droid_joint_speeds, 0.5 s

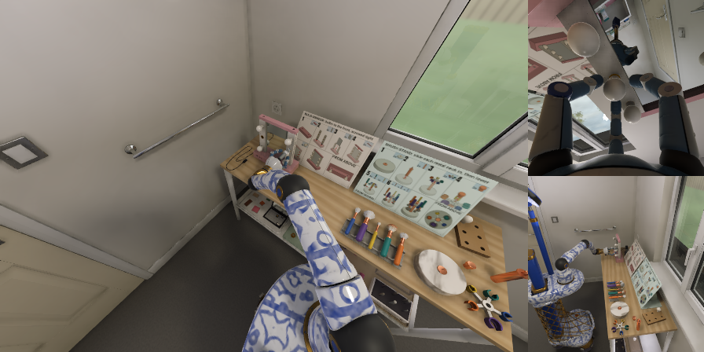R joints -38 77 13 64 56 -78 -71, 704 337 160, 96 -26 -1, 14 51 85, 43, tips 0 -29 147, 26 15 146, -25 15 147. Torso joints 565. Base. Head 22 50. Camera 12 180 805, 60 24 -77, 38 -93 0

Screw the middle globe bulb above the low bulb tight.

[-0.08, -0.02, -0.15, 0.00, 0.12, 0.07, -1.31, 0.69, 0.000, 0.000, 0.000, 0.000, 0.000, 0.000, 0.000, 0.000, 0.000, -0.002, 0.000, 0.000, 0.000, 0.00, 0.00]
